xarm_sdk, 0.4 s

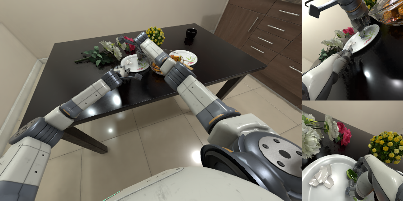R 709 -165 752, 17 11 -98, 88 -47 10, 14, tips 17 25 106, 18 66 108, 6 44 68, -10 41 60, -22 40 55. L 573 -24 722, 26 -5 -96, -95 16 -27, 30, tips 55 -104 74, 27 -144 97, 4 -153 101, -17 -145 97, -40 -122 85. Camera 108 -25 1145, 55 -20 -81, -34 -94 0
right.set_servo_cartesian([709.4, -165.1, 752.3, 174.4, -10.2, 63.0])
right.set_gripper_position(128)
right.move_thumb(17.3, 25.4, 106.2)
right.move_index(18.0, 65.7, 107.5)
right.move_middle(6.2, 43.9, 67.6)
right.move_ring(-9.6, 41.3, 60.3)
right.move_little(-21.6, 39.9, 54.6)
left.set_servo_cartesian([573.2, -23.5, 722.1, -164.4, -0.2, -99.7])
left.set_gripper_position(264)
left.move_thumb(55.5, -103.6, 74.2)
left.move_index(26.8, -143.6, 96.9)
left.move_middle(4.0, -153.3, 101.4)
left.move_ring(-17.3, -145.3, 97.2)
left.move_little(-39.8, -122.4, 85.1)

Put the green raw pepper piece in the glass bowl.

right.set_servo_cartesian([708.7, -167.0, 800.8, 175.6, -10.5, 62.1])
right.set_gripper_position(93)
right.move_thumb(17.0, 27.3, 104.8)
right.move_index(17.8, 61.9, 106.0)
right.move_middle(6.2, 43.9, 65.6)
right.move_ring(-9.6, 42.3, 58.3)
right.move_little(-21.6, 41.0, 53.6)
left.set_servo_cartesian([573.2, -23.1, 720.2, -165.0, -0.1, -99.6])
left.set_gripper_position(251)
left.move_thumb(55.6, -103.6, 74.5)
left.move_index(26.4, -140.5, 99.9)
left.move_middle(4.1, -153.6, 101.0)
left.move_ring(-17.4, -144.8, 97.9)
left.move_little(-39.9, -122.4, 85.1)
